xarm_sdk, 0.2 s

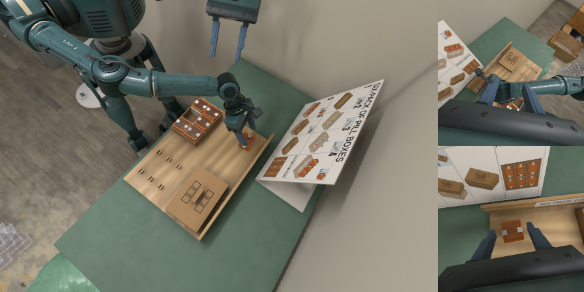R 654 95 86, 49 14 -86, 28 -96 0, 65. L 539 54 376, 37 -52 -77, -81 -58 0, 48. Camera 807 -271 739, -26 35 -90, 70 71 8
right.set_servo_cartesian([654.4, 94.7, 86.4, 179.8, -30.7, 16.5])
right.set_gripper_position(501)
left.set_servo_cartesian([539.2, 54.1, 375.5, 179.9, -39.9, -54.5])
left.set_gripper_position(370)

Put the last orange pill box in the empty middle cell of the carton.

right.set_servo_cartesian([656.5, 95.6, 68.4, 179.3, -30.5, 17.3])
left.set_servo_cartesian([539.3, 54.2, 375.4, 179.9, -39.9, -54.5])
